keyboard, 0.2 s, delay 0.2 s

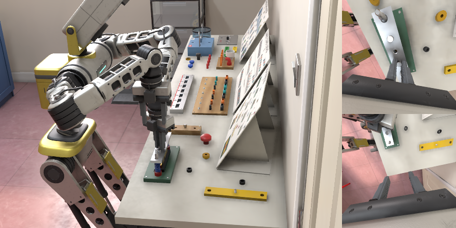R -89 696 1356, 0 100 0, 99 0 -16, 51. L -86 890 1532, 0 100 0, 77 0 -64, 13. Base. Camera 986, -2 45 89, 100 5 0

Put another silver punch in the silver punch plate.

L> r3 z15
